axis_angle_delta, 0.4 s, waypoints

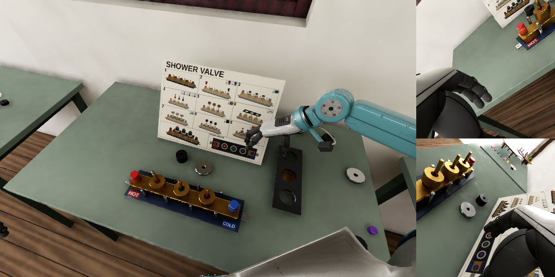R 400 -311 133, 1 0 -100, 61 79 1, 96, tips 15 -11 123, 24 104 125, 6 105 125. L 341 390 154, 0 0 -100, -90 44 0, 56, tips 15 -11 124, 24 -82 126, 6 -83 125. Base. Head -19 50. Camera 111 -25 621, 61 -20 -77, -32 -95 0

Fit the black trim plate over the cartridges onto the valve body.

right position: -6.0 -7.4 -6.0; rotation: -0.02 0.03 1.00 3.9; thumb: 0.0 0.0 0.0; index: 0.0 0.1 -0.1; middle: 0.0 0.0 0.0
left position: 0.0 0.0 0.0; rotation: 0.92 0.36 0.15 0.1; gripper: 5.6; thumb: 0.1 0.1 0.0; index: 0.0 0.0 0.0; middle: 0.0 0.0 0.0
base: 0.0 0.0 0.0
